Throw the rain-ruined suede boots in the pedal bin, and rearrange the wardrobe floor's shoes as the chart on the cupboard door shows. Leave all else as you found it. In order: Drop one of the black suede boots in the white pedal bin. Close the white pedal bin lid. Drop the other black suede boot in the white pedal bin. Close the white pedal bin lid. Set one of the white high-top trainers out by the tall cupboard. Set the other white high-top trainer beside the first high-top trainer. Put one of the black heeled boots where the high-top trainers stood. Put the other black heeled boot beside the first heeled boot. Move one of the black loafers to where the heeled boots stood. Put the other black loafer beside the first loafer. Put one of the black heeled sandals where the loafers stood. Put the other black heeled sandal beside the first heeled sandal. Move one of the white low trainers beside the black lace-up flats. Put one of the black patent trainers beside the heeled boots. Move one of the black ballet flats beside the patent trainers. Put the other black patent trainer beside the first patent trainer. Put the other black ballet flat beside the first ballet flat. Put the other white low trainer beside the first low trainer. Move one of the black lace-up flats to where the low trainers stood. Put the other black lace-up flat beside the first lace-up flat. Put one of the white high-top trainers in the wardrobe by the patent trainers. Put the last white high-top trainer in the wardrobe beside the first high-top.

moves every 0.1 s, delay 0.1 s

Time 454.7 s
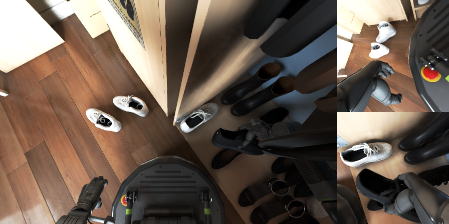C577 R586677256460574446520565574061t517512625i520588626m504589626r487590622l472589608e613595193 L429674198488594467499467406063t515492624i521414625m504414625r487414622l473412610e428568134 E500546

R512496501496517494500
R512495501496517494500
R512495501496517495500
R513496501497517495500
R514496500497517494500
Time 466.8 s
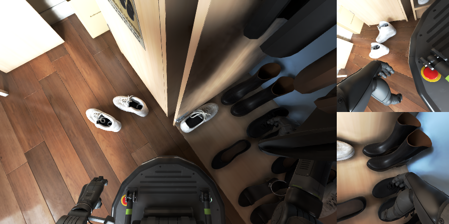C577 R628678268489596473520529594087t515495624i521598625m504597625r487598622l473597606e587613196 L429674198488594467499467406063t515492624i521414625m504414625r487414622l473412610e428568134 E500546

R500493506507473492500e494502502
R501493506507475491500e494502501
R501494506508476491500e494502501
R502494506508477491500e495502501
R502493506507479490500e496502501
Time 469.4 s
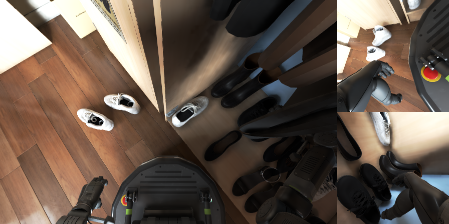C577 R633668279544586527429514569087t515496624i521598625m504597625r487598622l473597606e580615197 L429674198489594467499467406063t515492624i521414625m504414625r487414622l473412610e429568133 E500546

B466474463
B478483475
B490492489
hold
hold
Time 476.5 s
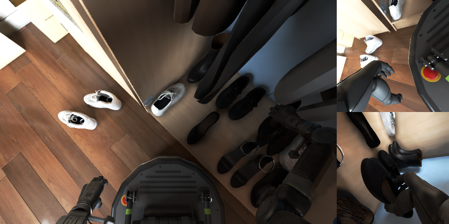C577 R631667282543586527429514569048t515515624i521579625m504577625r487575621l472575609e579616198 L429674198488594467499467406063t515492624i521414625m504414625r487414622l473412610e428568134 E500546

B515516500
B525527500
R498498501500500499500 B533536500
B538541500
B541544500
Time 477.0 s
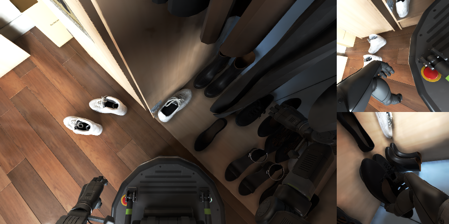C577 R631667283544586528429514569048t515515624i521579625m504577625r487575621l472575609e581616196 L429674199488594467499467406063t515492624i521414625m504414625r487414622l473412610e430568132 E500546

B539542500
B535537500
B527529500
R501499499 B519520500
B508509500
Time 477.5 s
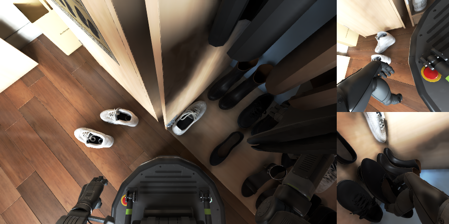C577 R631667282544586527429514569048t515515624i521579625m504577625r487575621l472575609e580615196 L430674198489594467499466406063t515492624i521414625m504414625r487414622l473412610e430568132 E500546

hold
hold
hold
hold
hold
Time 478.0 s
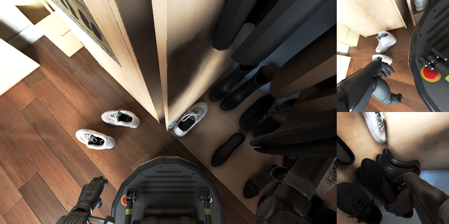C577 R631668282544586527429514569048t515515624i521579625m504577625r488575621l472575609e579616198 L429674198488594467500467406063t515492624i521414625m504414625r487414622l473412610e428568134 E500546

hold
hold
R495502491500499499500
R490507481501498498500e494498477
R484510472501497497500e495493462
R481511468501497497500e499487454
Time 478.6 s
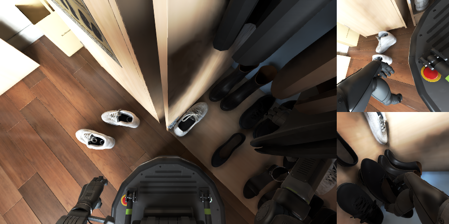C577 R629669279544585528428515568048t515515624i521579625m504577625r487575621l472575609e577615193 L429674198488594467499467406063t515492624i521414625m504414625r487414622l473412610e428568134 E500546

R477511462502497497500e501481448
R475511458e501477447
R473510456501498499500e500474451
R473508456e498473456
R473505456500500501500e498471460
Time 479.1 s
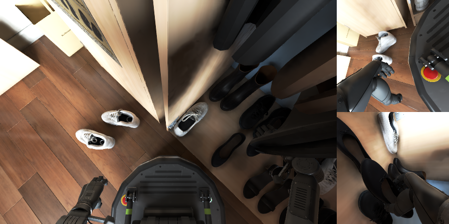C577 R617675258547582532426516565048t515515624i521579625m504577625r487575621l472575609e577605167 L429674198488594467499467406063t515492624i521414625m504414625r487414622l473412610e428568134 E500546

R473503456499501502500e500469462
R475502458499501503500t500537489e502468467
R476503459499502503500e505468472
R480507466499503502500e502477481
R484515475498503502500e496491491
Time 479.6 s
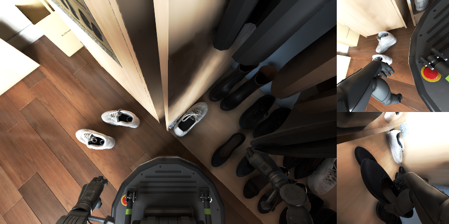C577 R603678236545584531427515567048t515515624i521579625m504577625r487575621l472575609e577589149 L429674199488594467499467406063t515492624i521414625m504414625r487414622l473412610e428568134 E500546

R490523487499502502500e494506503
R495530496499501501500
R500535503500501501500
R502537507
R502535507e502521523
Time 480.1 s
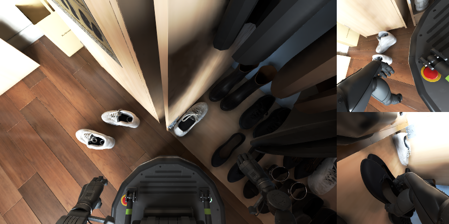C577 R599692229543586528429514569048t514515624i521579625m504577625r487575621l472575609e576592151 L429674199488594467499467406063t515492624i521414625m504414625r487414622l473412610e428568134 E500546

R501531504e501518521
R503524502
R501519501
R500513500
R500509499t500529493i500482497m500490497r500496500
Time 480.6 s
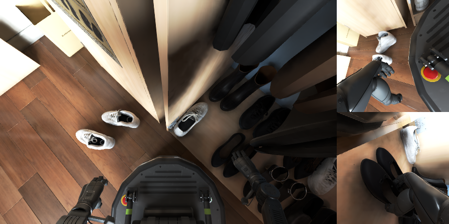C577 R600707231543586528429513569048t514515624i521579625m504577625r487575621l472575609e574602161 L429674199488594467499467406063t515492624i521414625m504414625r487414622l473412610e428568134 E500546

R499505499t500510499i500494500m500496500r500499500
R500501500500501499500t500499500i500501500m500501500r500501500l500501500
Ri500501500m500501500l500502500
Rt500500499i500502500m500502500r500502500l500503500
Rt500500499i500502500m500502500r500502500l500503500
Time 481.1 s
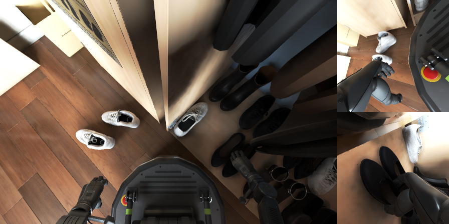C577 R600710231544585528430514570054t515511624i521581626m504579626r487576622l472576609e572604163 L429674199488594467499467406063t515492624i521414625m504414625r487414622l473412610e428568134 E500546

Rt500496500i500505500m500505500r500507500l500507500
Rt500497500i500505499m500506499r500508500l501506500
R500498500t500499501i500503500r500505500
R498492499t500501500i500499500m500504499l500503500
R497485498t500502500i500497500
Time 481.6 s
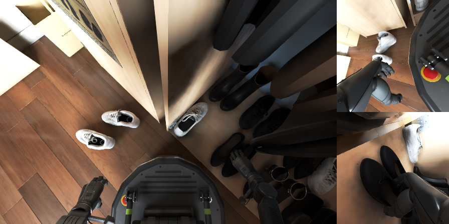C577 R600710231544586527430514570063t515507624i521587625m504585625r487585622l473584609e572604163 L429674199488594467499467406063t515492624i521414625m504414625r487414622l473412610e428568134 E500546

R497476496i500497500m500499500
R497469496m500497501
R496464495
R495462496
R496465497t500501500m500499500
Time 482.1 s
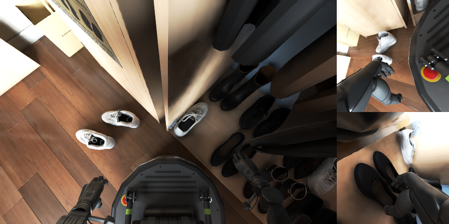C577 R598697229544586527430514570060t515509624i521584625m504585625r487585622l472586609e577594153 L429674199488594467499467406063t515492624i521414625m504414625r487414622l473412610e428568134 E500546

R497472498
R499484499
Re504496498
hold
hold
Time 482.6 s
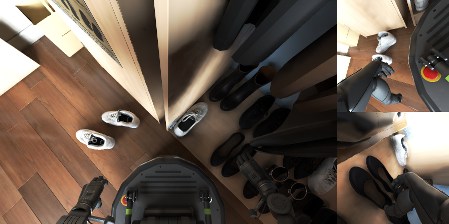C577 R597685228544586527430514570059t515510624i521584625m504584625r487585622l472586609e581585147 L429674199488594467499467406063t515492624i521414625m504414625r487414622l473412610e428568134 E500546

R493501507499500503500t500497500i500503500m500503500r500502500l500503500
R486504513499500507500t500492500i500508500m500508500r500508500l501504499
R480506517498500509500t500487500i500513500m500513500r500513500l501508497
R477506519498500510500t500484500i500513501m500515500r500513500l500509496
R473507524497500512500r500511500e494520516
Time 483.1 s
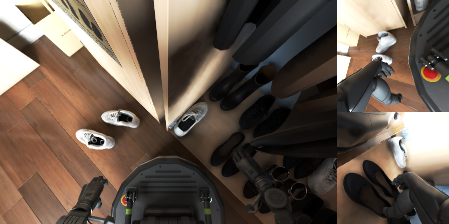C577 R592687232537589526429509569074t515503624i521592626m504591626r487592622l474589609e581588149 L429674198488594467499467406063t515492624i521414625m504414625r487414622l473412610e428568134 E500546

R470507527496500513500i500505500
R467506530495500514500l499506497
R465505533495500515500l499506497
R464503533493500515500
R464501534492499514500
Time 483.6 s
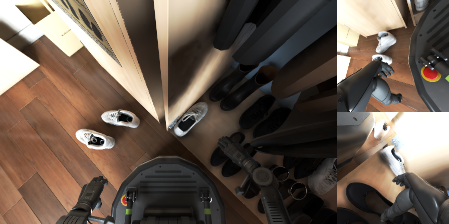C577 R574691247514597519428497569096t515491624i521602625m504602625r487603622l473597606e579600160 L429674198488594467499467406063t515492624i521414625m504414625r487414622l473412610e428568134 E500546

R465498535491499513500e494523535
R465496535490499512500e493522538
R466494537488499511500e494520542
R469493537487499509500e494518546
R472493536486499507500
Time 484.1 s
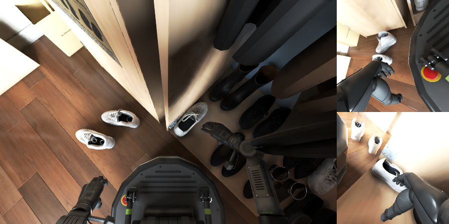C577 R554690264491600501428493569096t515491624i521602625m504602625r487603622l473599605e576612180 L429674198488594467499467406063t515492624i521414625m504414625r487414622l473412610e428568134 E500546

R475494534486499506500
R479494532488500505500e503507546
R482495528490500503500e505504542
R487498524491500501500
R491499519492500501500
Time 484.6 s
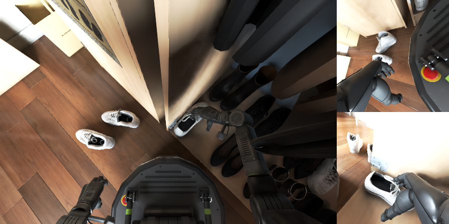C577 R541687281481596477428502569096t515491624i521602625m504602625r487603622l473599605e575617205 L429674198488594467499467406063t515492624i521414625m504414625r487414622l473412610e428568134 E500546

R494499512
R498499504499500500500
hold
Rm500502499
R499500500t501498499i500502499m500505499r500502500l499504498
R500507498t501497499i500503499m500507499r500503500l499505497
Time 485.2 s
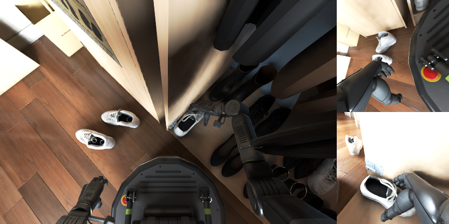C577 R539687286481593470428507569095t515491624i521602625m504600626r487603622l473599605e574617213 L429674198488594467499467406063t515492624i521414625m504414625r487414622l473412610e428568134 E500546

R501514496501500499500m499508499
R502517494m499506499
R504514492
R507509490m500499501
R510505489m501498501
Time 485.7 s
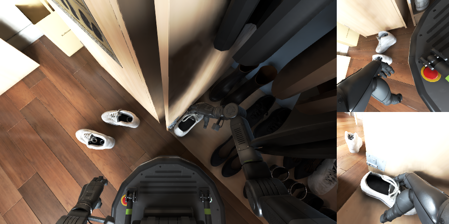C577 R539694284481594471428507569096t515488623i522606624m503610624r487606622l473601604e573618213 L429674198488594467499467406063t515492624i521414625m504414625r487414622l473412610e428568134 E500546

R510505488m501495501
R509504490i499495502m501493501r500499500
R504504495i498493502m500491502
R498503500m500491502
R493504504i497493502m500490502
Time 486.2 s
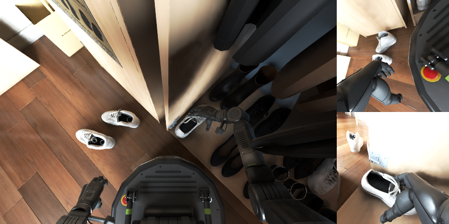C577 R542694281480594472428505569096t515488623i523609623m504611624r487606622l473601604e575617210 L429674198488594467499467406063t515492624i521414625m504414625r487414622l473412610e428568134 E500546

R490508507i498494502e497500512
R491516505i497497501e500499515
R494524499e498500514
R498529493i496498500e495501511
R498531491t499508501i496494502m499498501r500498500l500496502e495501512
